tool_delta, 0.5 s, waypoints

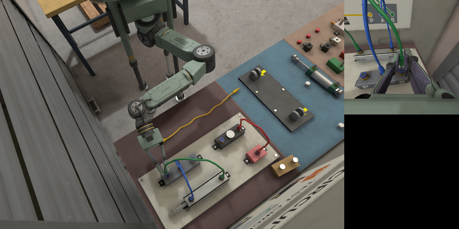R -104 830 183, 40 32 -86, -91 0 -42, 10. Base. Camera 960, -8 90 44, 100 9 0

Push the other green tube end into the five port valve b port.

R495499505500500500490 B500500500
